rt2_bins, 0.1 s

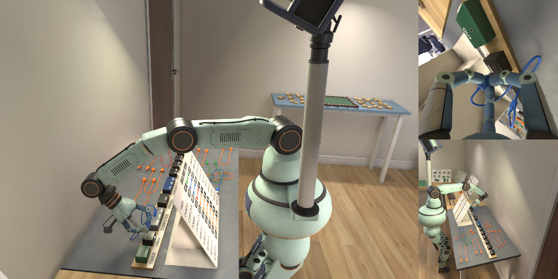R 463 185 67, -71 0 -70, 35 -87 -34, 12, tips 0 -16 133, 9 5 130, -12 11 132. Base. Camera 191 1072 843, 6 -91 -41, -100 -8 4

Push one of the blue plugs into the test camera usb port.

0 128 128 126 123 128 126 255 128 128 128 128 128 128 128 128 128 128 128 128
